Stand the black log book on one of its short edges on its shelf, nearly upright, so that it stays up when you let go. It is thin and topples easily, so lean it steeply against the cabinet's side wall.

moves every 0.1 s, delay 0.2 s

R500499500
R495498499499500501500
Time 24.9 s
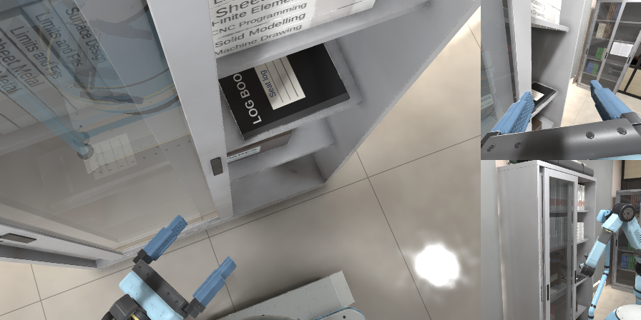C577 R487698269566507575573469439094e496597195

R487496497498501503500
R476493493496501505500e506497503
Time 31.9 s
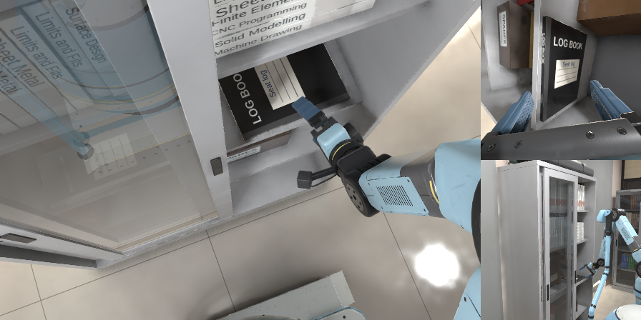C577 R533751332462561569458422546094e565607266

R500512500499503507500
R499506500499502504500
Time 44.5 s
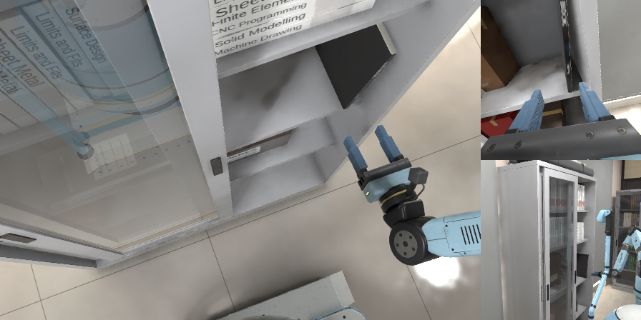C577 R561752326465517592594509534059e639647267

hold
hold
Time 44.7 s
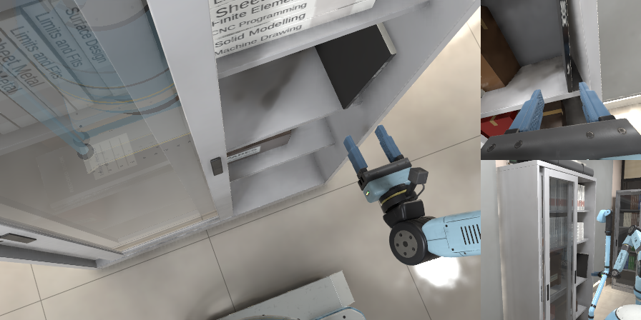C577 R561752326465517592594509534059e639647267

hold
hold
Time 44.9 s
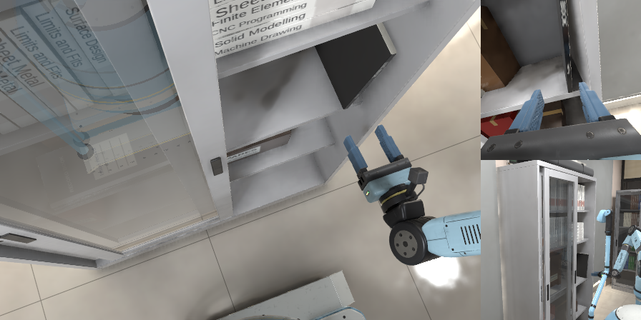C577 R561752326465517592594509534059e639647267

done
